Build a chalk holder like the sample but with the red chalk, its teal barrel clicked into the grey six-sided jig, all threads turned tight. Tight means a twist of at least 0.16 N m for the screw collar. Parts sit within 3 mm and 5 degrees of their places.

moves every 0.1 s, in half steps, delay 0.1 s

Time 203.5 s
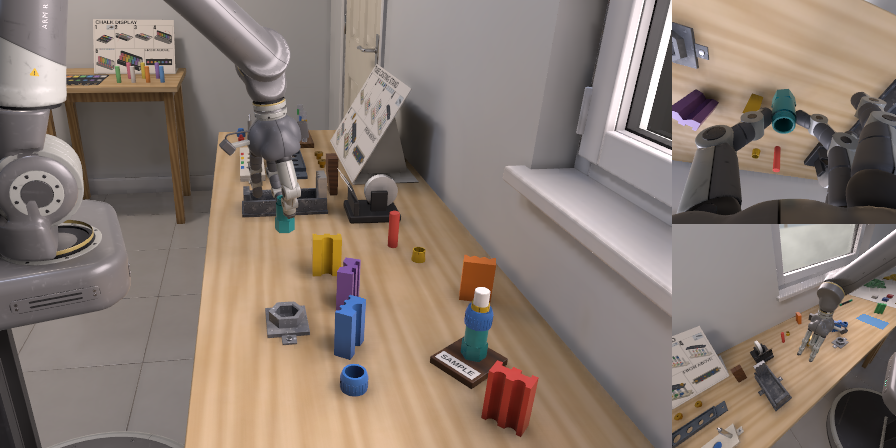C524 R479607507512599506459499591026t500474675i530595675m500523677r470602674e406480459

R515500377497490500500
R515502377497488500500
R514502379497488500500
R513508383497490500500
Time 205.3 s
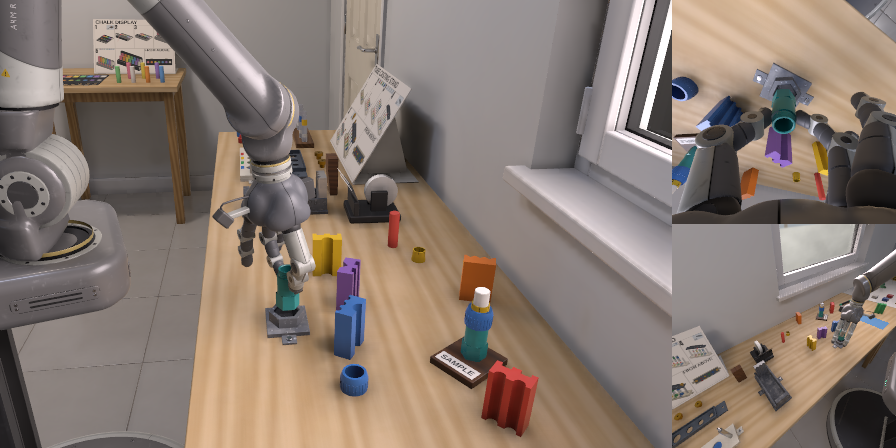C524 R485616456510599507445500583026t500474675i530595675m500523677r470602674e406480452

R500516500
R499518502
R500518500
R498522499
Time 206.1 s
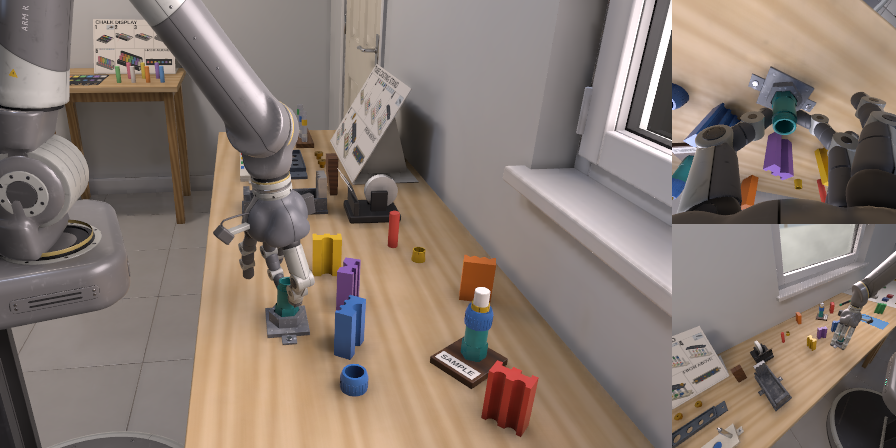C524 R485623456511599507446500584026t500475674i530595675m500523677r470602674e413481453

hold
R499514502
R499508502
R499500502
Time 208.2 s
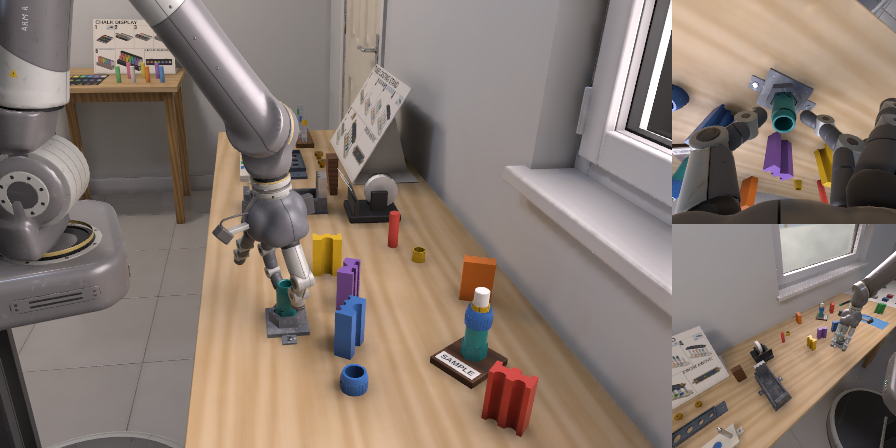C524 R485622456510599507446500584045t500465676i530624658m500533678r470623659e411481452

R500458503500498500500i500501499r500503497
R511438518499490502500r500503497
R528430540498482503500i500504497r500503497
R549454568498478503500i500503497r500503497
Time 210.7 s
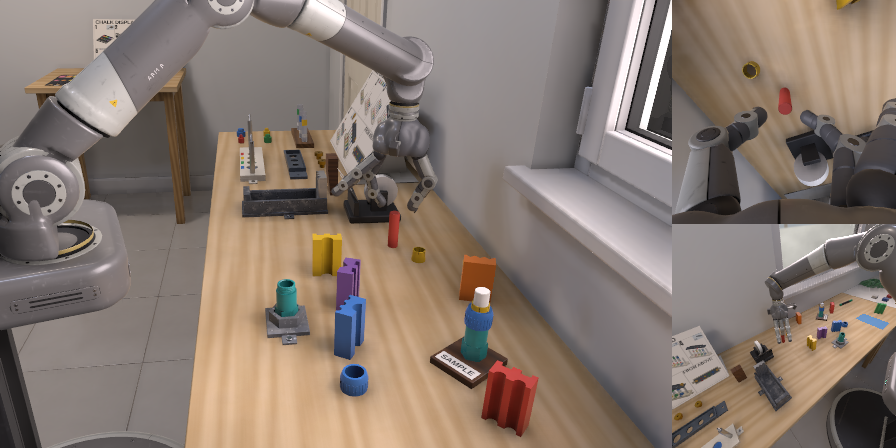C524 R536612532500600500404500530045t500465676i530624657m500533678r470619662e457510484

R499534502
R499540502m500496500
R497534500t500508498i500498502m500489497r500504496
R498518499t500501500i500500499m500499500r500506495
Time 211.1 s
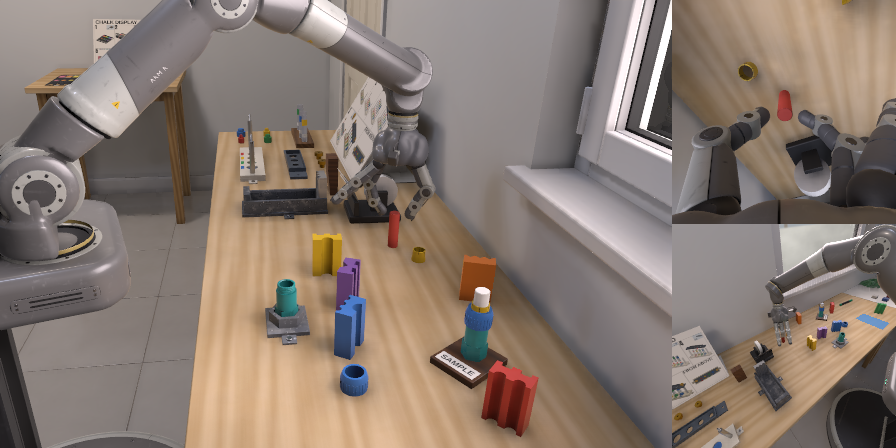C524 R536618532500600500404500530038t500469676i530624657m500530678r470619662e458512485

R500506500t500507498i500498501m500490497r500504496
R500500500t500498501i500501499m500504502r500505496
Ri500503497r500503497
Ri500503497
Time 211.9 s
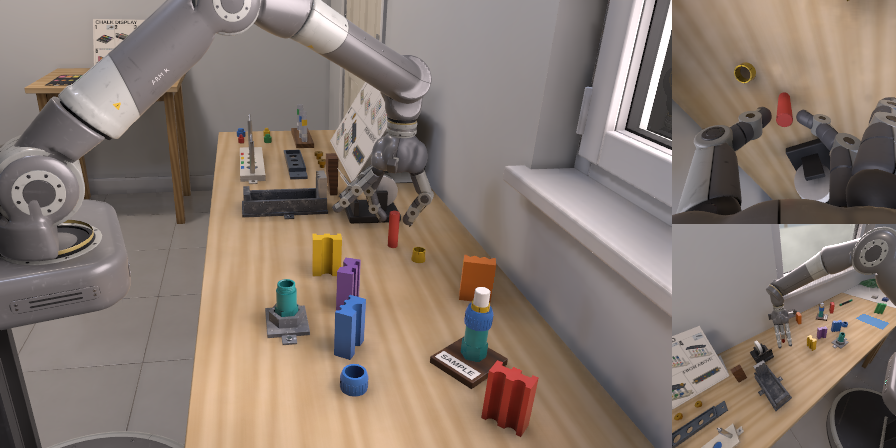C524 R536621532500600500404500530033t500471676i530622660m500527678r470624657e459512485

Rt500505500m500495500
Rt500505500m500495500
Rt500505500m500495500
Rt500505500m500494500
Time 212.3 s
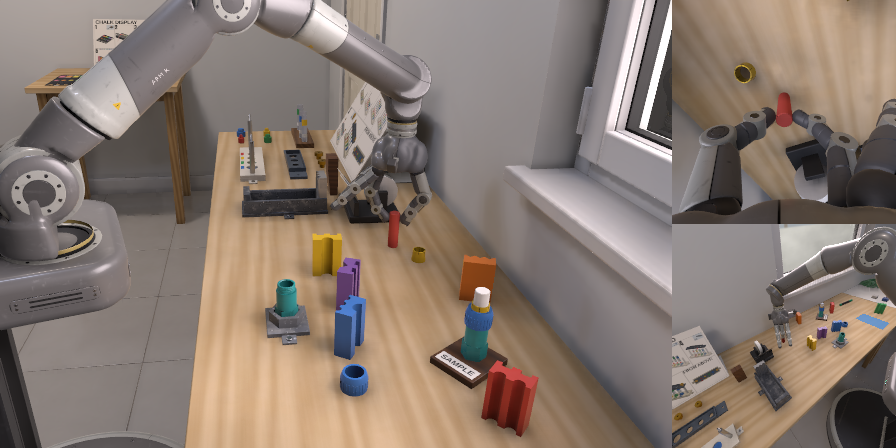C524 R536621532500600500404500530021t500477676i530625657m500521678r470624657e459512485

Rt500503499i500499501m500494498r500499501
Rt500506497i500495504m500488495r500493506
Rt500509496i500493506m500484493
Rt500510496i500493506r500492506
Rt500511496i500492506m500484494r500492506
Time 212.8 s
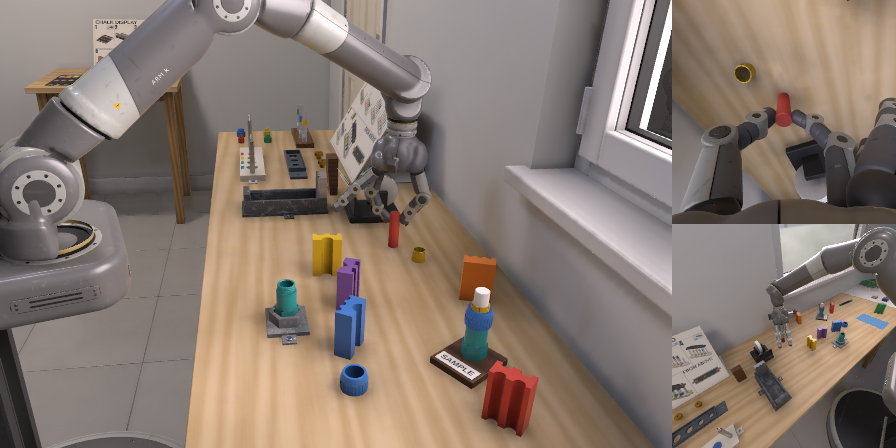C524 R536621532500600500404500530017t500479676i530621661m500518678r470620661e459512485

Ri500492506m500483493r500492506
Rt500511496i500492506r500492505
Ri500492505r500492505
R500496500t500512496i500493505m500482493r500492505
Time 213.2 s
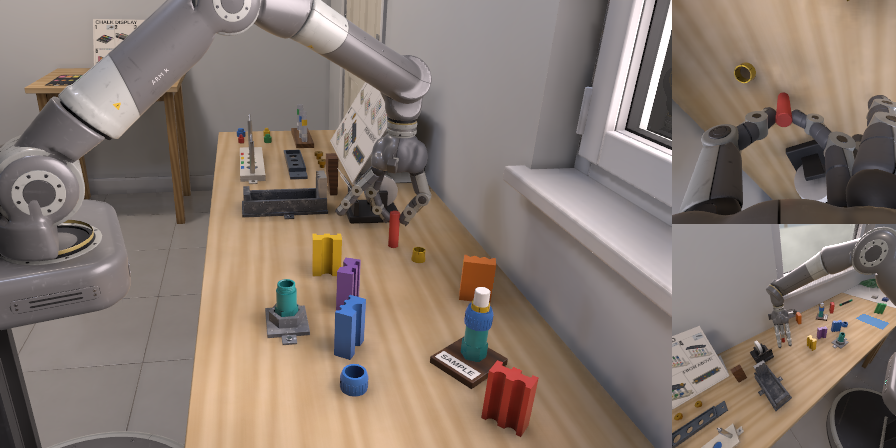C524 R536621532500600500404500530016t500479675i530612667m500518678r470611668e459512485

R498478499i500496503r500492505
R496454495i500496502r500492505
R490428483500504500500i500501499r500494503
R478412466500510500500
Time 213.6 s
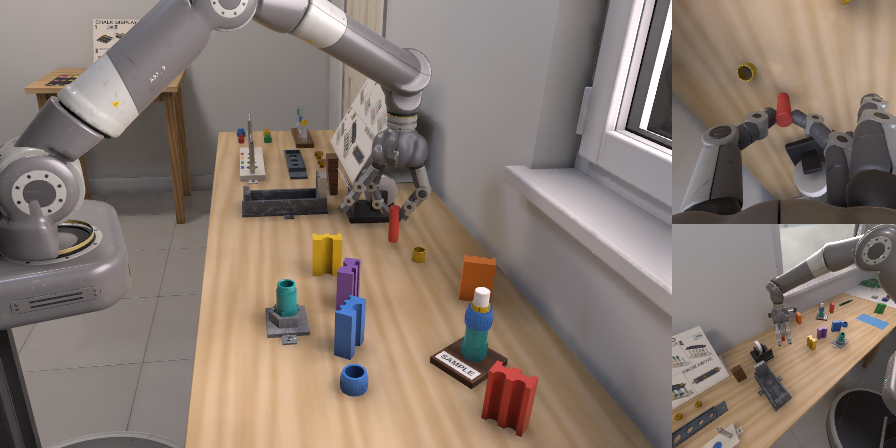C524 R536616532500600500404500530016t500479675i530605672m500518678r470601674e457510484

R462416440500514500500
R447430420499514502500r500498501
R438456408499516502500
R433478402499516502500
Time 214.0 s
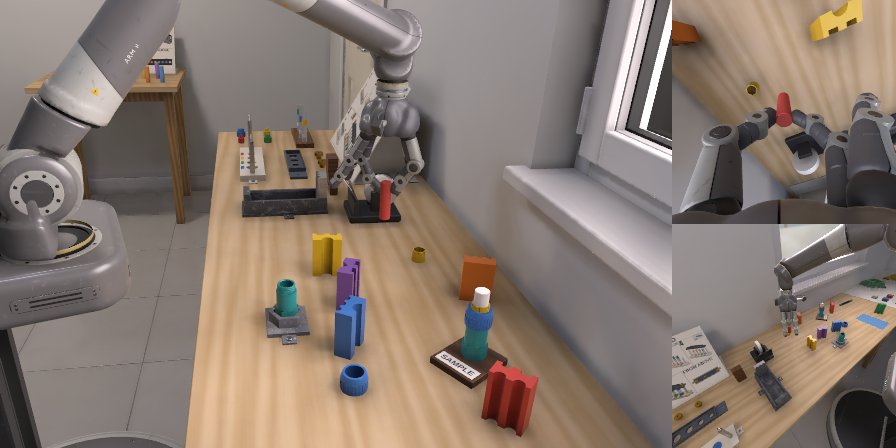C524 R528598520500600501408500538016t500479675i530602674m500518678r470597676e445497475

R429492397499516502500
R430498395499516502500
R432500393499516504500
R430500395499516504500
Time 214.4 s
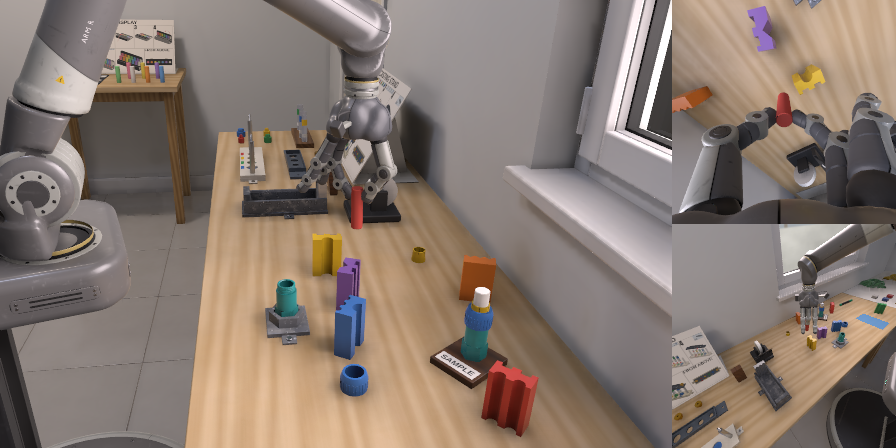C524 R512595497501600501413500549016t500479675i530602674m500518678r470596676e428486464

R430500395499516502500
R431500398499516502500
R433502402499516502500
R442506410499514502500
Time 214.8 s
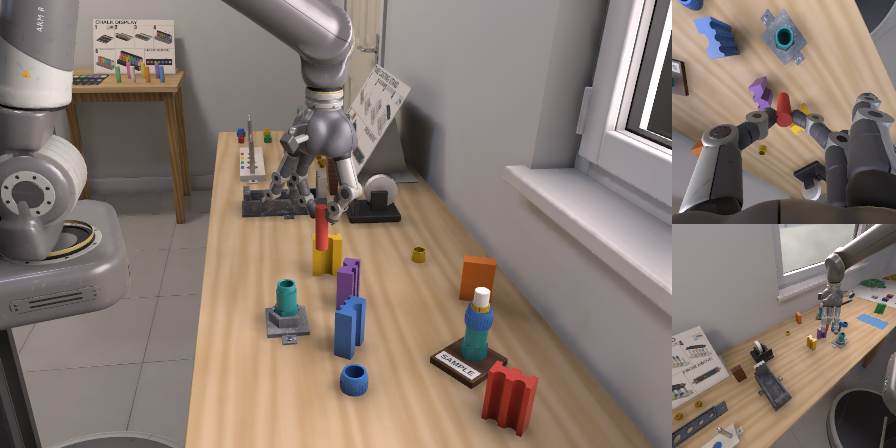C524 R497595474500600501420499560016t500479675i530602674m500518678r470596676e411481455

R455508430499510502500
R470510453498508503500
R483510473
R491510486499502502500
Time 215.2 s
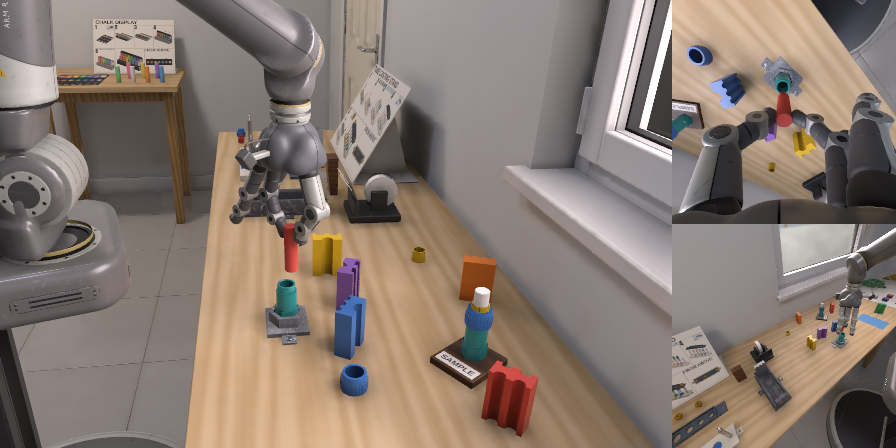C524 R486597458500600501426499567016t500479675i530602674m500518678r470596676e401479452

hold
hold
hold
hold
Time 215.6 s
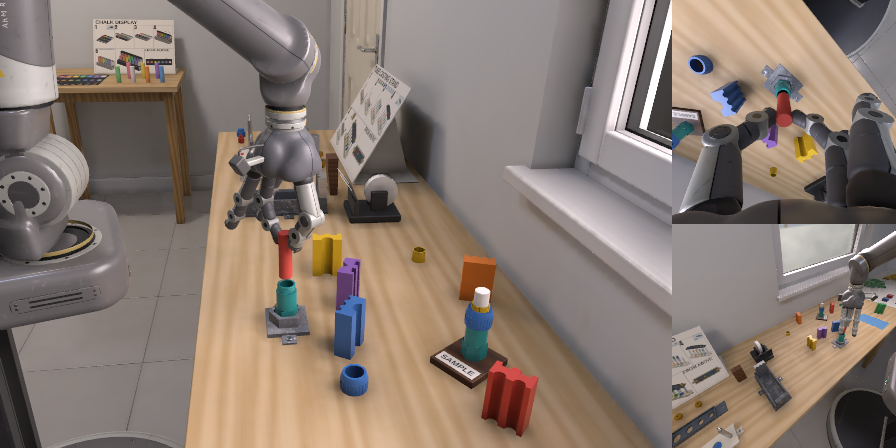C524 R485598456499600501426499567016t500479675i530602674m500518678r470596676e400479452

hold
R501508498
R501516498
R500518500
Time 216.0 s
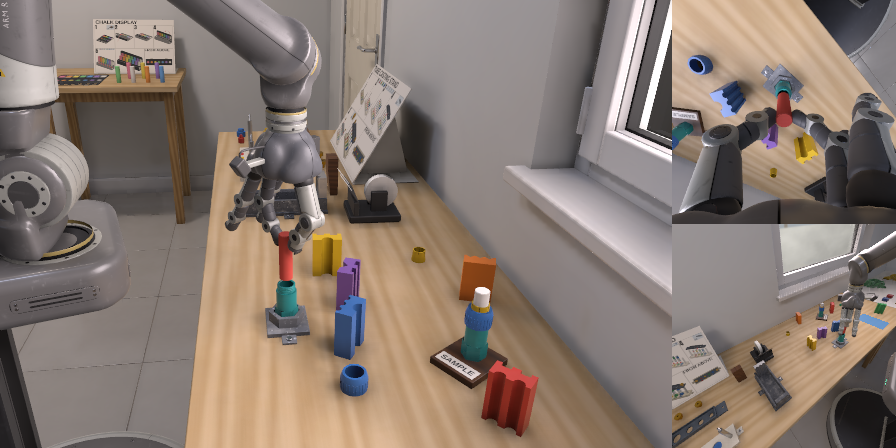C524 R485599456499600501426499567016t500479675i530602674m500518678r470596676e401479452

R500516500
R500520500
R500524500
R500528500
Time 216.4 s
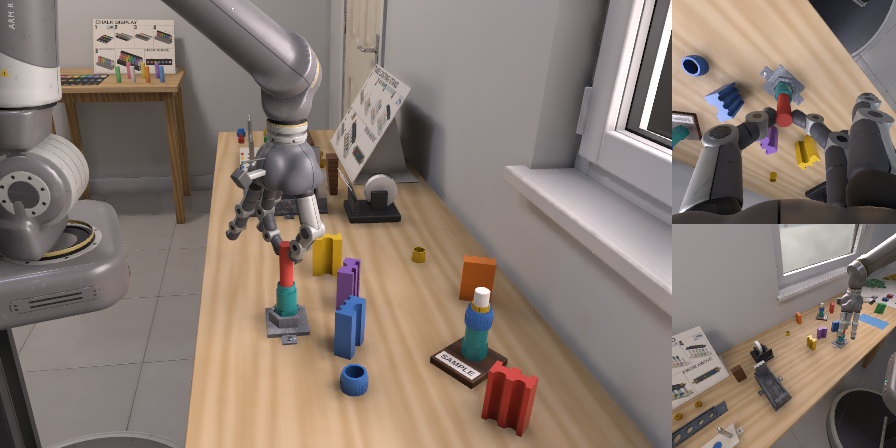C524 R485604456499600501426499567016t500479675i530602674m500518678r470596676e404479452

R500530500
R500524500
R498514499
R498506499
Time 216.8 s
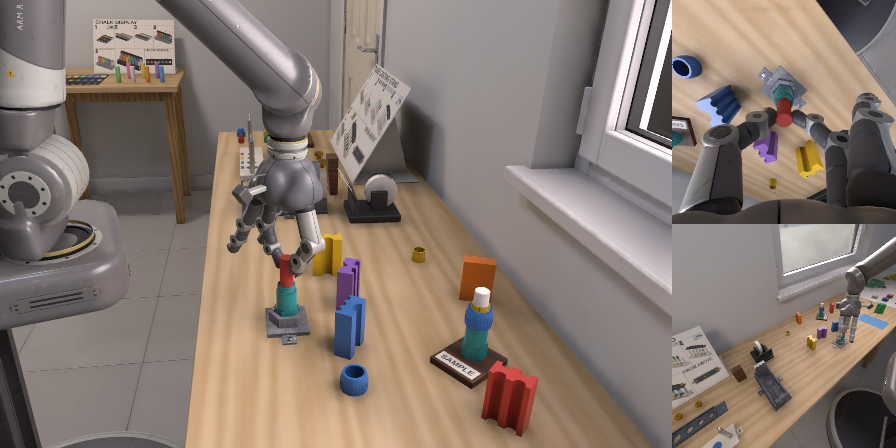C524 R485609456499600501426499567016t500479675i530602674m500518678r470596676e408480453

R500502500
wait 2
Rt500506498i500503498m500491497
R500498500t500501500i500501500m500499500
R500496500t500498500m500501500
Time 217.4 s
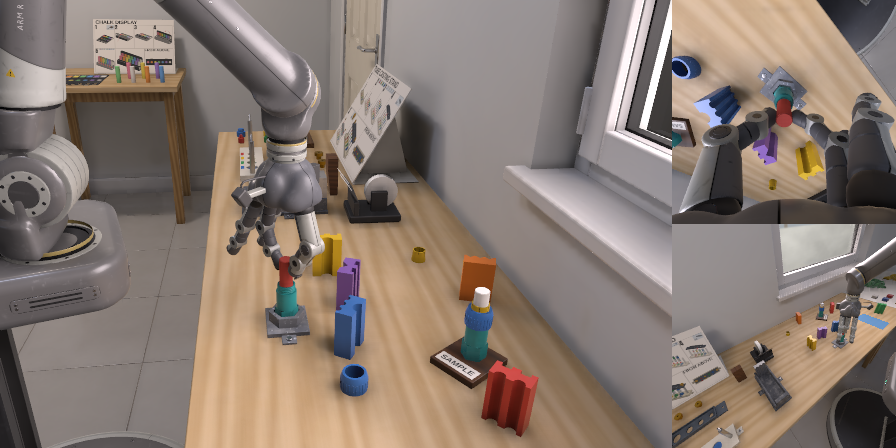C524 R485610456499600501426499567017t500479676i530602674m500519678r470596676e408480453

R503496502t500497500m500502500
R515498513500502500500t500496500m500503500
R529500528500506500500t500492500i500507496m500508500r500508496
R547500547500510500500t500490500i500514491m500510500r500517490
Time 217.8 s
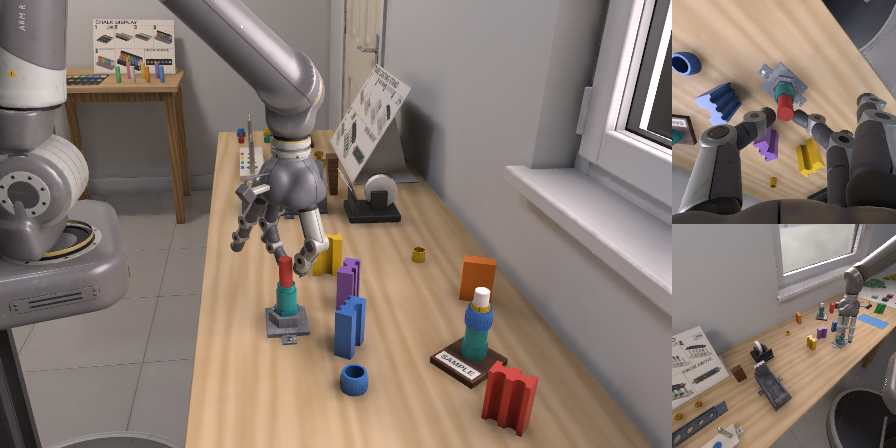C524 R488609458499600501427499568023t500476676i530603673m500522679r470596676e409480453

R564500561500512500500i500512492r500521487
R577500571500514500500i500508494r500519487
R582500577501516498500i500505496r500513490
R583500580501516498500i500505496r500508494
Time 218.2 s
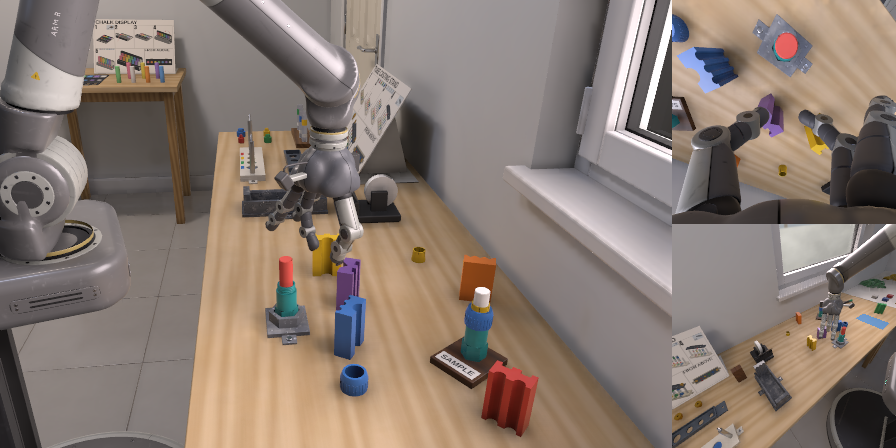C524 R503609472499600500434499575041t500467676i530615666m500531679r470619662e421483457

R583500583501516498500i500505496r500504496e567532544
R584500581500516497500i500505496r500502498
R584500581500514497500i500505496r500502498
R584500578501514498500i500505496
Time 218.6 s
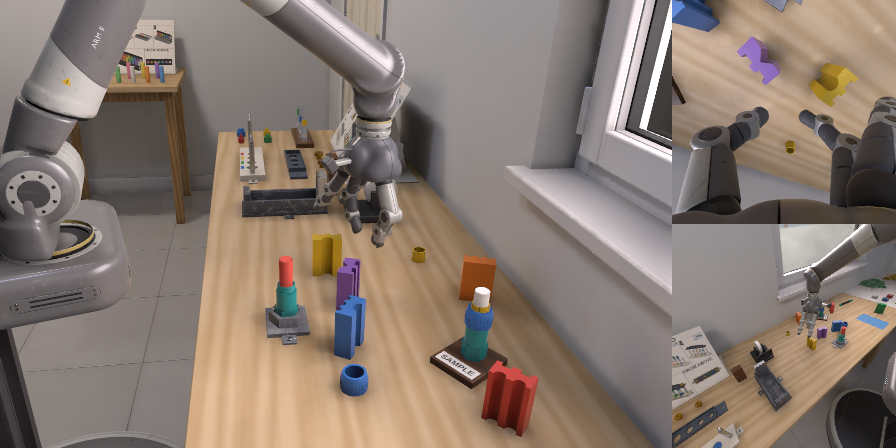C524 R521609491499600500444499583041t500467676i530619662m500531679r470621660e437491467

R584504578501516498500i500505495
R583514580500516497500
R579528575500516497500
R564546559501514498500
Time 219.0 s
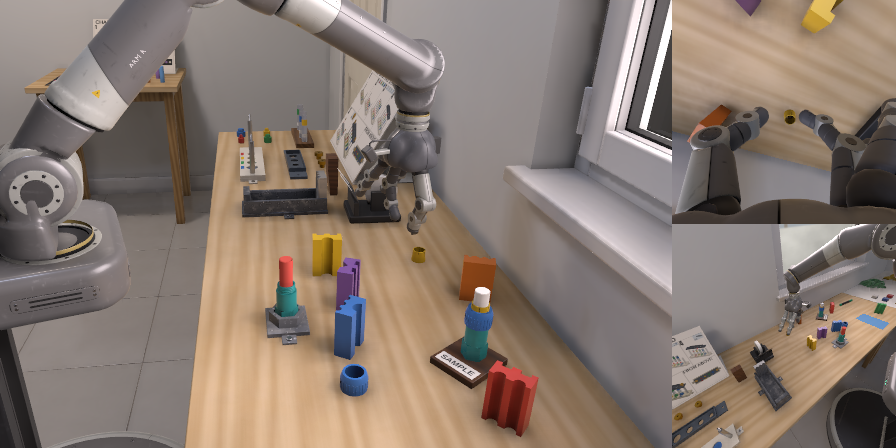C524 R540611509499600500455500589041t500467676i530624657m500531679r470623659e452503477

R547560541501510498500
R527554524501506498500
R512542511
R502526501
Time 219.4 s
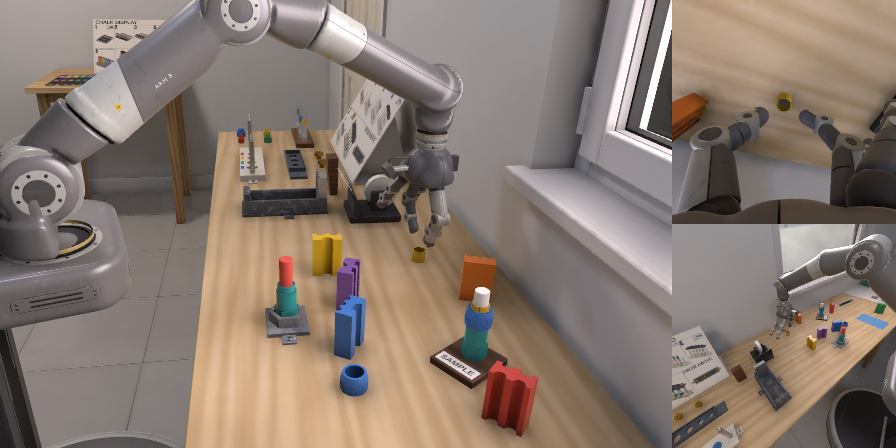C524 R548623517499600499462500592041t500467676i530625657m500531679r470623659e463517484

R501516498
R501508498
hold
hold
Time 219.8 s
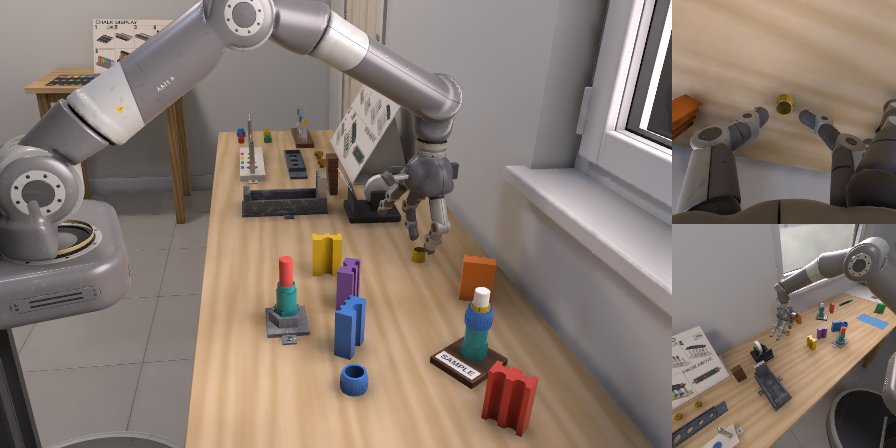C524 R549626517499600500461500592041t500467676i530625657m500531679r470623659e464519484

hold
hold
R497516500
R496530499
R498534499
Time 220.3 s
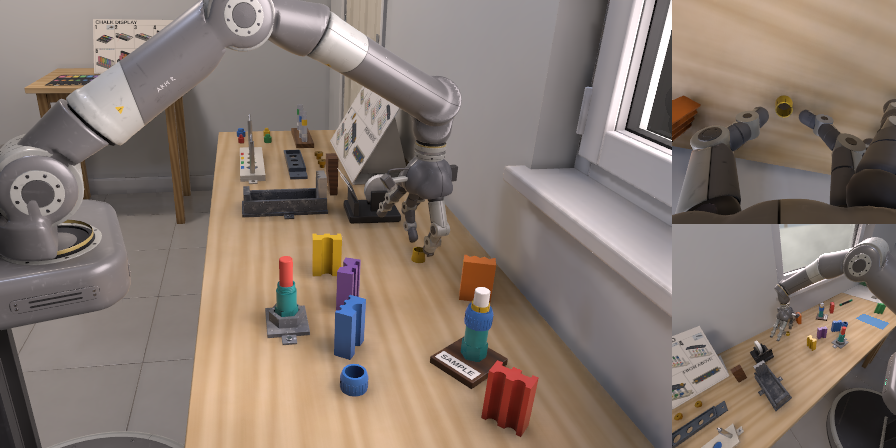C524 R548629517499600500461500592041t500467676i530625657m500531679r470623659e464519484

R501528498
R498516499
hold
R500500500
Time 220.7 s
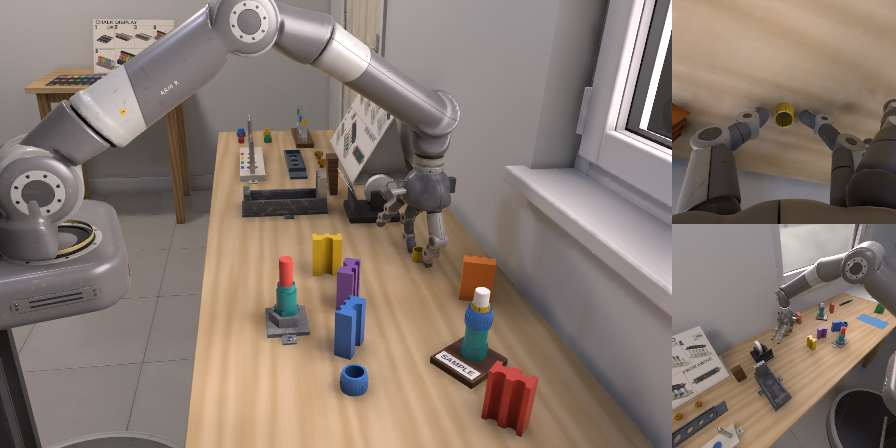C524 R548634517499600500461500592041t500467676i530625657m500531679r470623659e466521485

hold
hold
hold
Rt500504500m500495499r500502498
Rt500505500m500494499
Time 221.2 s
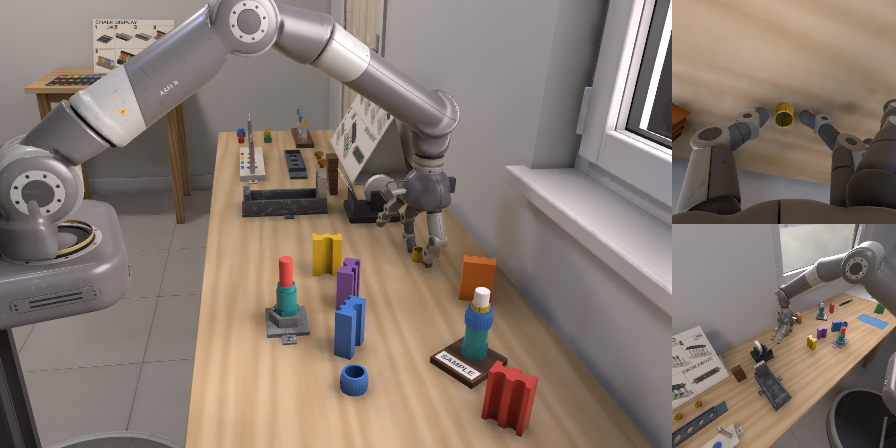C524 R548634517499600500461500592041t500467676i530625657m500531679r470623659e466521485

Rt500505500m500494500
Rt500505500m500495500r500502498
Rt500505500m500495500
Rt500505500m500495500
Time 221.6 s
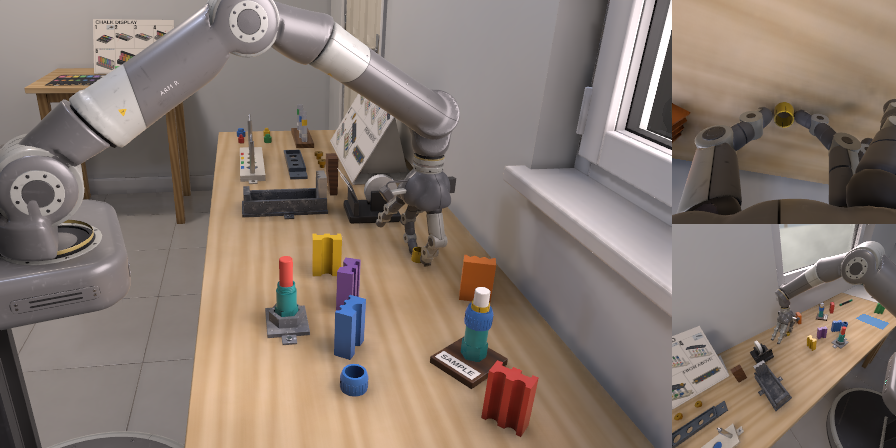C524 R548634517499600500461500592029t500472676i530625657m500524678r470622659e466521485

Rt500505500m500495500
Rt500501500m500499500
Rt500503499i500498502m500494498r500502498
Rt500507497i500494505m500488495r500498502
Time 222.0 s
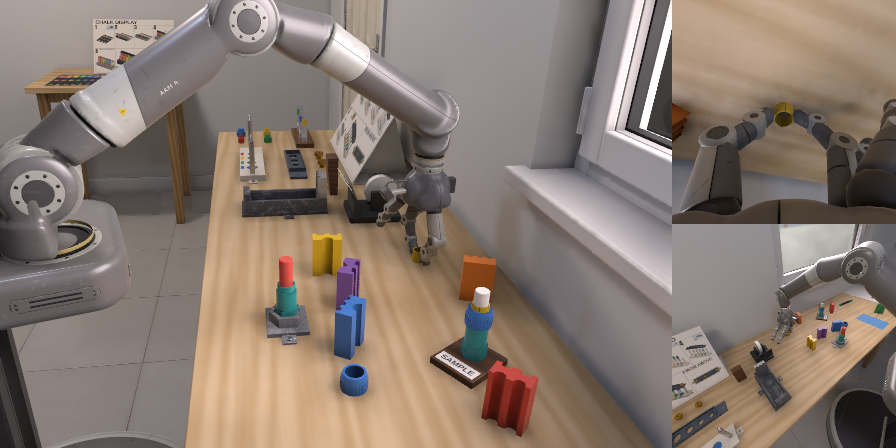C524 R548633517499600500461500592024t500475676i530625657m500522679r470622660e466521485

Rt500509496i500493506m500485494r500494505
Rt500509497i500492506r500492506
Rt500509497i500492506m500486495r500491507
Ri500492506r500493505
